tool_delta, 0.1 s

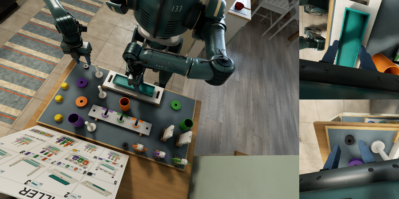R -251 597 444, 0 100 0, 100 0 -3, 44. L 35 590 328, 19 98 -6, -29 0 -96, 49. Base. Camera 1416, 13 91 39, 99 -14 0

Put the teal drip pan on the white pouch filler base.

R500500500 L497500507500498500490 B500500500
